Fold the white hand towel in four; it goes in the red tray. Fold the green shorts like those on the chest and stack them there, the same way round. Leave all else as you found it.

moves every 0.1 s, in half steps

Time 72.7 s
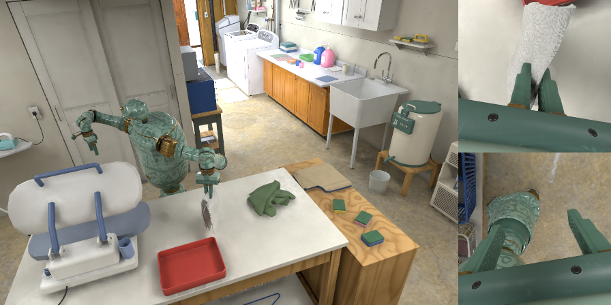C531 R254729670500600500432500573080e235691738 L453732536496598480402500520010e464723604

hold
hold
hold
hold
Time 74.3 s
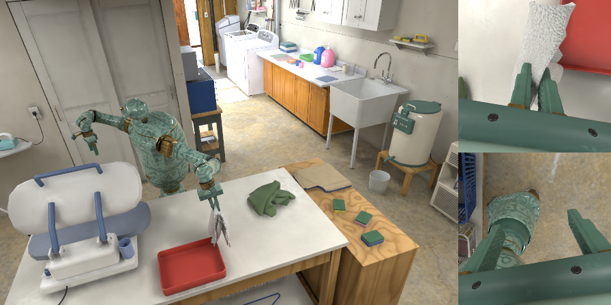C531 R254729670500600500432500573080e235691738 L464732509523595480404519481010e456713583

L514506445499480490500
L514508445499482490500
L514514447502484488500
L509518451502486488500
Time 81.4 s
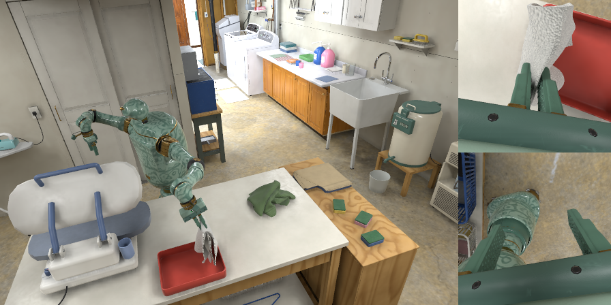C531 R254729670500600500432500573080e235691738 L450735487535593486411529465010e437703565

L560478519503498490500
L560482519502498488500
L562486519502498488500
L562490519503498490500
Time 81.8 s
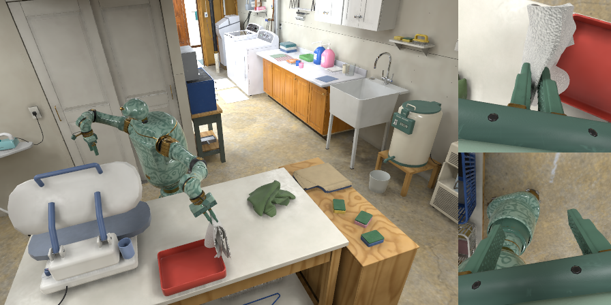C531 R254729670500600500432500573080e235691738 L464731491542590488413536465010e440704567

L560498517503496492500
L559510514
L555520514
L543522512499500496500
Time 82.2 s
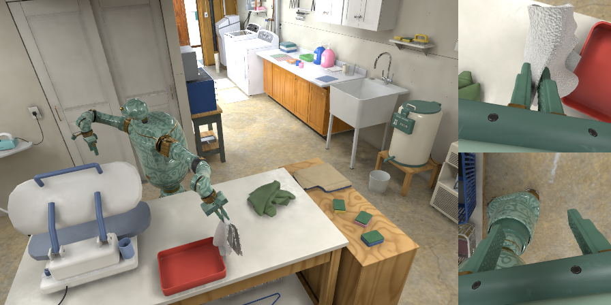C531 R254729670500600500432500573080e235691738 L476733495544589490415538464010e442705569

L529518508
L516508504
hold
L500498500
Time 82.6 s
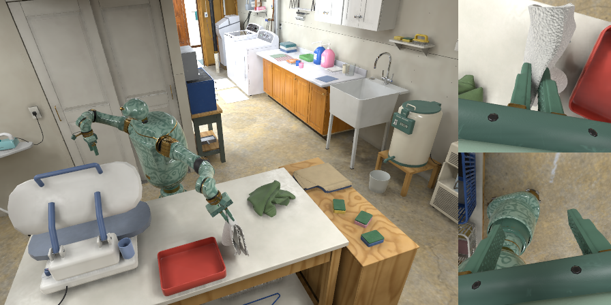C531 R254729670500600500432500573080e235691738 L480735496545589490415539464010e444706570

hold
hold
L500498500501500496500
hold
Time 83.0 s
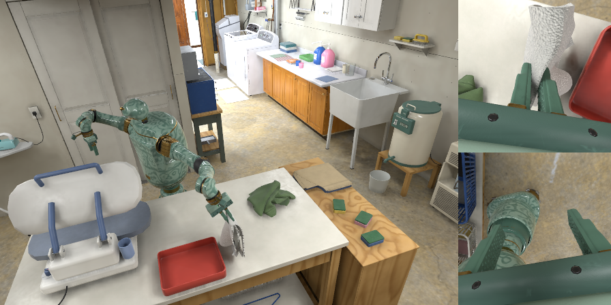C531 R254729670500600500432500573080e235691738 L480735495545589490415539464010e444706570

hold
hold
hold
hold
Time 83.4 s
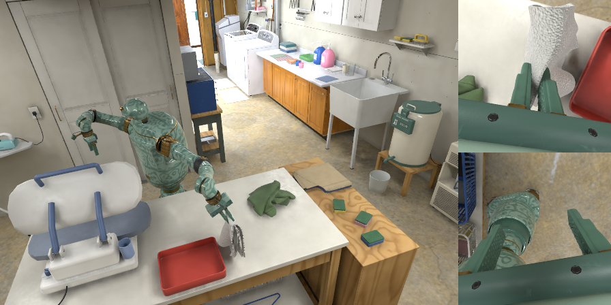C531 R254729670500600500432500573080e235691738 L480735495546588490416540464010e444706570

hold
hold
hold
hold
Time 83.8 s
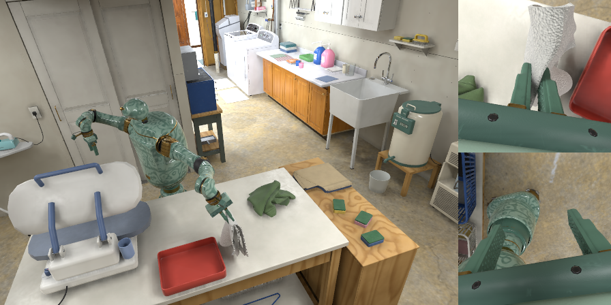C531 R254729670500600500432500573080e235691738 L480735495546588490416540464010e444706570

hold
hold
hold
hold
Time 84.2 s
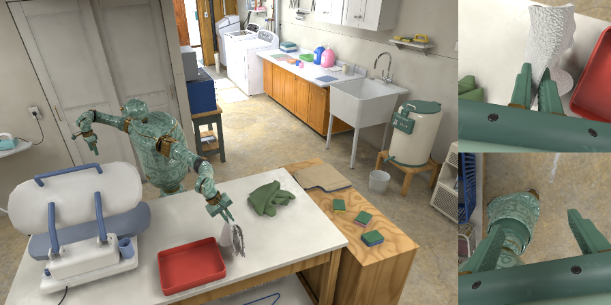C531 R254729670500600500432500573080e235691738 L480735495546588490416540464010e444706570

hold
hold
hold
hold
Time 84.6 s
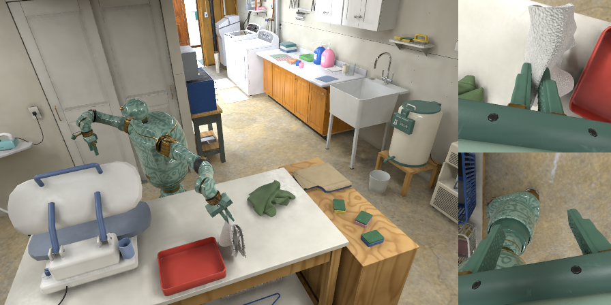C531 R254729670500600500432500573080e235691738 L480735495546588490416540464010e444706570

hold
hold
hold
hold
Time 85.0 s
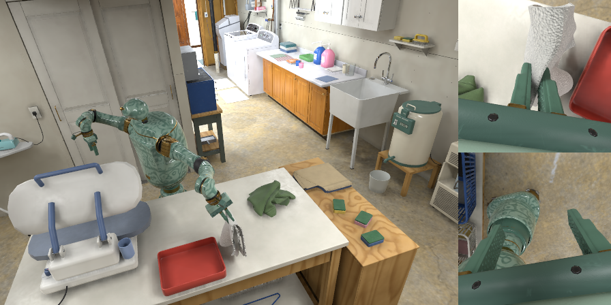C531 R254729670500600500432500573080e235691738 L480735495546588490416540464010e444706570

hold
hold
hold
hold
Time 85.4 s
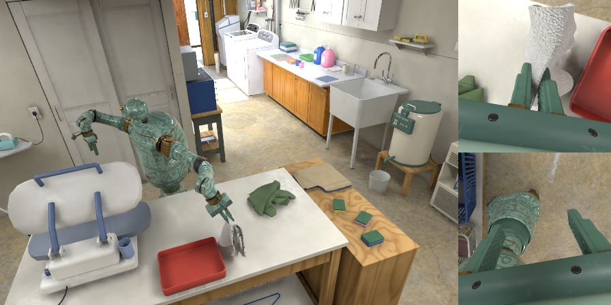C531 R254729670500600500432500573080e235691738 L480735495546588490416540464010e444706570

hold
hold
hold
hold
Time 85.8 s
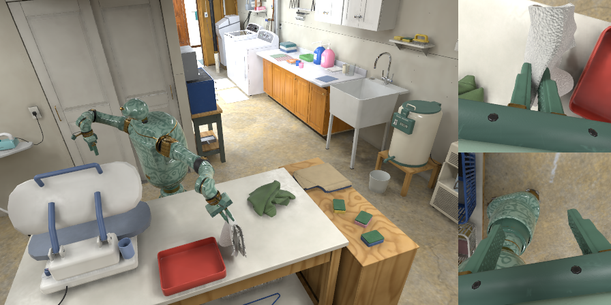C531 R254729670500600500432500573080e235691738 L480735495546588490416540464010e444706570

hold
hold
hold
hold
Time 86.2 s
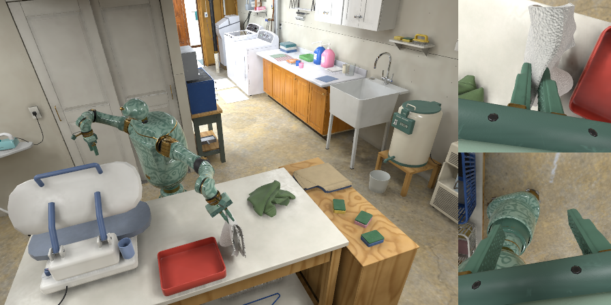C531 R254729670500600500432500573080e235691738 L480735495546588490416540464010e444706570

hold
hold
hold
L496506501502498498500
L490514499
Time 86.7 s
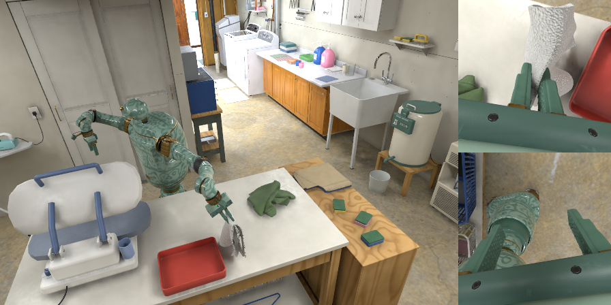C531 R254729670500600500432500573080e235691738 L480736495546588490416540464010e444706570

L482524495503500496500
L477528493503500496500
L473528492
L469526492
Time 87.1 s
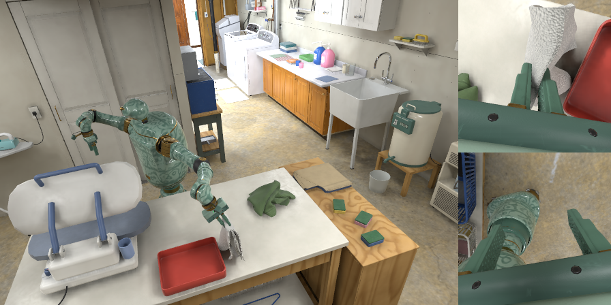C531 R254729670500600500432500573080e235691738 L475742494548587492417542464010e443706570

L467526491
L467524491
L465522489500500502500
L465522489
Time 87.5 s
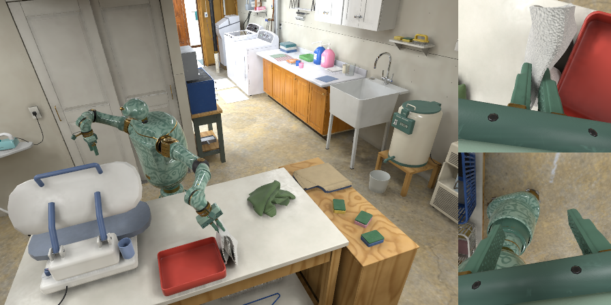C531 R254729670500600500432500573080e235691738 L469747492548587492417542464010e442707568

L465522491
L467522491500500500500
L467522489500500502500
L467524489
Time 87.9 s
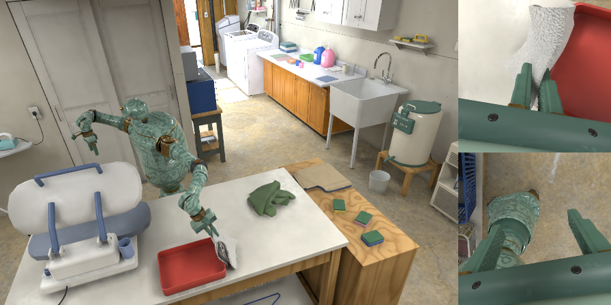C531 R254729670500600500432500573080e235691738 L461752489546588491416541464010e440707566

L465524489
L465524489500500502500
L465524489
L467524491500502502500
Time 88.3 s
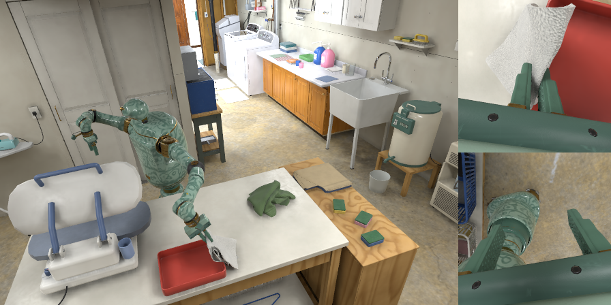C531 R254729670500600500432500573080e235691738 L453758487545589491416540464010e436707564

L467524489499502504500
L467524489499500504500
L465522489497500504500
L461520488497502506500
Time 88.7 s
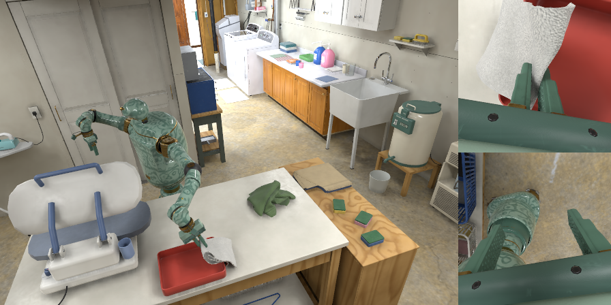C531 R254729670500600500432500573080e235691738 L447763485544589491415538465010e432708561

L461518488
L461518488499502506500
L461518488497502508500
L461516488497502508500
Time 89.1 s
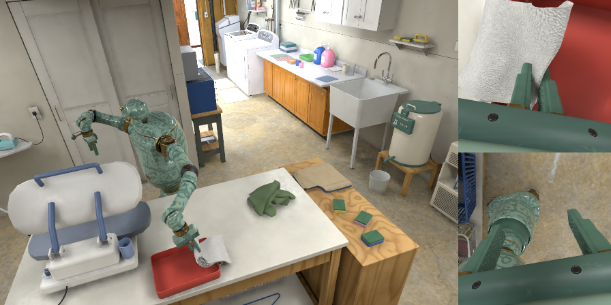C531 R254729670500600500432500573080e235691738 L438768482540591489413534465010e428708559

L469512492
L477506493499500506500
L488502496
L496500499
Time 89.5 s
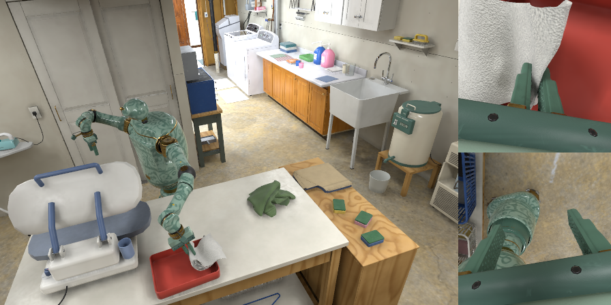C531 R254729670500600500432500573080e235691738 L433770480537592488412531465010e425709557

hold
hold
hold
hold
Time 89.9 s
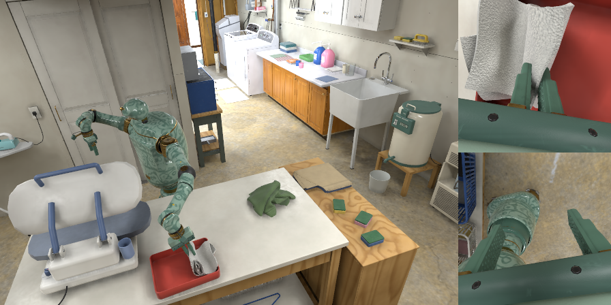C531 R254729670500600500432500573080e235691738 L433770480537592488412531465010e425709558

hold
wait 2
L494502499498502502500
L488504496
L480506495499500504500
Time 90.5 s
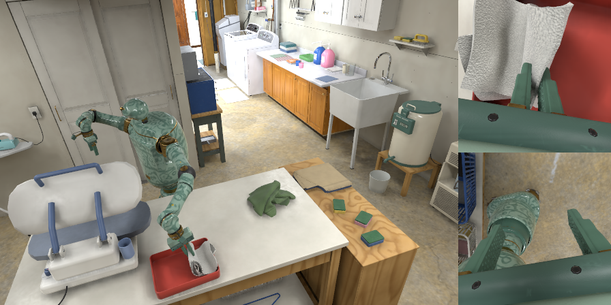C531 R254729670500600500432500573080e235691738 L431771480537592487411530466010e425709557

L475508492499500506500
L473508492
L473508492497500504500e483496492
L473508492497500506500
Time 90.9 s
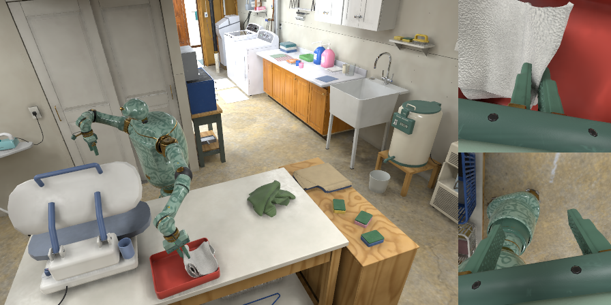C531 R254729670500600500432500573080e235691738 L426772478535593487411528465010e421709556

L473508492
L473510492497500504500
L473510492497500506500
L473508492
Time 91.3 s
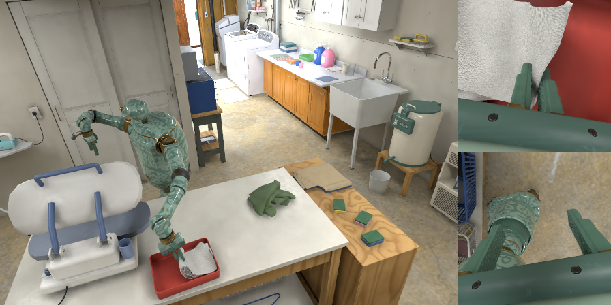C531 R254729670500600500432500573080e235691738 L420775476532594485410525465010e417710554

L473508492497500506500
L471508492
L475508492497500504500
L473508490
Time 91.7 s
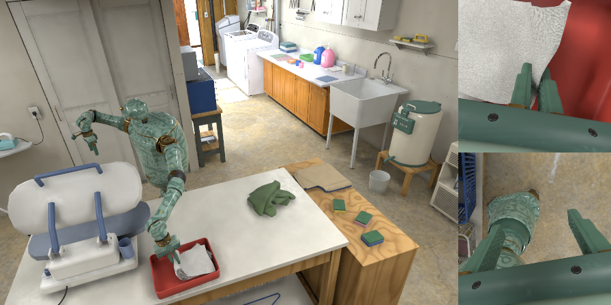C531 R254729670500600500432500573080e235691738 L414777474530594484409523465010e413711553

L473508490497500504500
L471510490
L475508492495500503500
L479508493
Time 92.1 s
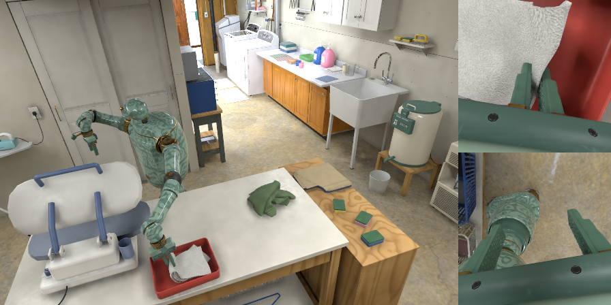C531 R254729670500600500432500573080e235691738 L408779473529594483409522464010e407713552

L485506494497500504500
L491504495
hold
hold
hold
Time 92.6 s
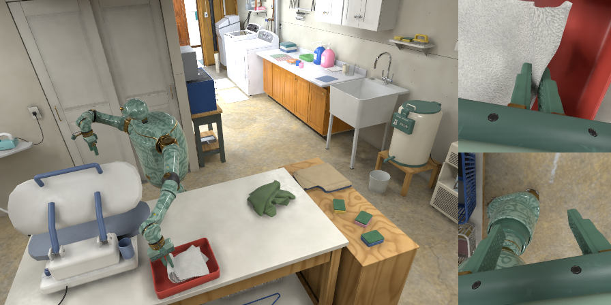C531 R254729670500600500432500573080e235691738 L407779472528594483409521464010e405713551

L500498500498500502540
L498494500498500502540
L498488498498500502540
L498480498498498502513
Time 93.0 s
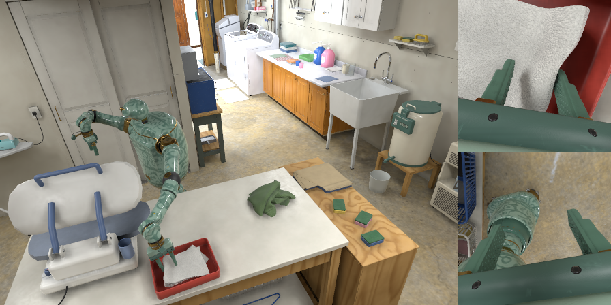C531 R254729670500600500432500573080e235691738 L406778472528594482409520464052e406713551

L494474499
L490470499500500500500
L490462499
L492454499
